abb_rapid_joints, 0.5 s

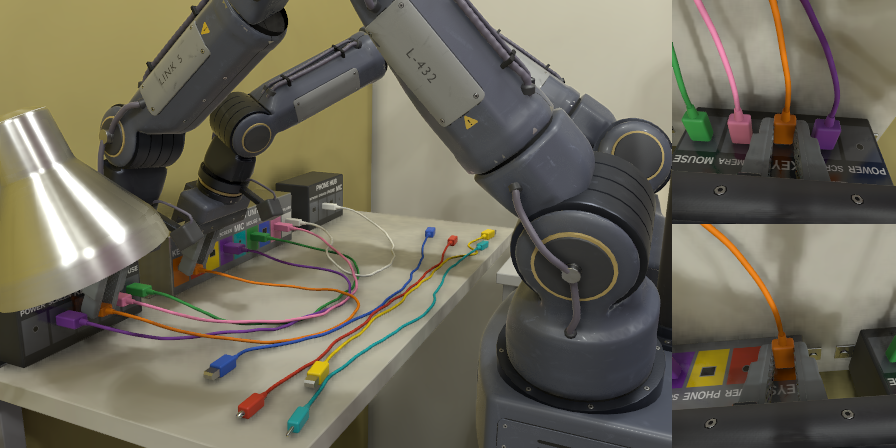R joints -23 62 18 71 -61 53 67, 596 80 50, 42 0 -91, 0 100 0, 17. L joints 0 37 -6 90 -27 30 12, 596 260 51, 39 0 -92, 1 100 0, 17. Torso joints 537. Base. Camera -3 818 345, 43 -87 -25, -89 -45 0
T_ROB_R: MoveAbsJ [-22.9,61.7,17.8,71.4,-61.1,52.8,66.6], vmax, fine, tool0;
T_ROB_R: g_MoveTo 17.0;
T_ROB_L: MoveAbsJ [0.2,37.2,-5.7,90.4,-27.1,30.3,12.1], vmax, fine, tool0;
T_ROB_L: g_MoveTo 17.0;
Set_torso [536.7];
Set_base [0.0,0.0,0.0];

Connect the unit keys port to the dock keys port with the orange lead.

T_ROB_R: MoveAbsJ [-22.9,63.1,16.7,68.5,-62.6,51.4,66.0], vmax, fine, tool0;
T_ROB_R: g_MoveTo 0.0;
T_ROB_L: MoveAbsJ [0.6,39.1,-5.5,87.6,-27.1,28.5,11.9], vmax, fine, tool0;
T_ROB_L: g_MoveTo 0.0;
